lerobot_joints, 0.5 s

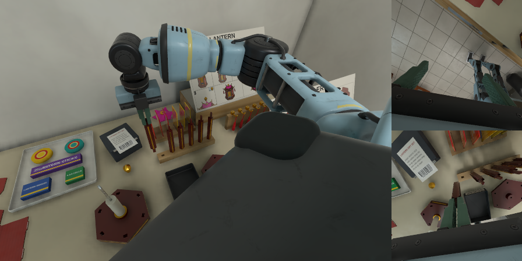R joints 104 42 -84 93 87 -94 75, 523 -236 1013, 0 0 -100, -41 -91 0, 5. L joints 130 90 -82 132 -69 112 -134, 279 402 1147, 1 0 -100, 0 -100 0, 110. Torso joints 473. Base. Head -45 46. Camera 125 -57 1393, 49 -49 -72, -71 -71 0
{"right_j1.pos": 104.1, "right_j2.pos": 42.1, "right_j3.pos": -83.6, "right_j4.pos": 92.8, "right_j5.pos": 87.5, "right_j6.pos": -94.1, "right_j7.pos": 74.7, "right_grip.pos": 4, "left_j1.pos": 130.5, "left_j2.pos": 89.9, "left_j3.pos": -82.1, "left_j4.pos": 131.8, "left_j5.pos": -68.7, "left_j6.pos": 112.3, "left_j7.pos": -133.8, "left_grip.pos": 100, "t1.pos": 472.5, "forward.pos": 0.0, "left.pos": 0.0, "turn_left.pos": 0.0, "pan.pos": -45.0, "tilt.pos": 46.3}

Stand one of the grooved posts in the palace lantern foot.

{"right_j1.pos": 104.9, "right_j2.pos": 24.0, "right_j3.pos": -84.7, "right_j4.pos": 85.0, "right_j5.pos": 87.0, "right_j6.pos": -94.0, "right_j7.pos": 108.0, "right_grip.pos": 0, "left_j1.pos": 130.4, "left_j2.pos": 89.9, "left_j3.pos": -82.1, "left_j4.pos": 131.9, "left_j5.pos": -68.7, "left_j6.pos": 112.3, "left_j7.pos": -133.8, "left_grip.pos": 100, "t1.pos": 472.8, "forward.pos": 0.0, "left.pos": 0.0, "turn_left.pos": 0.0, "pan.pos": -44.9, "tilt.pos": 46.3}
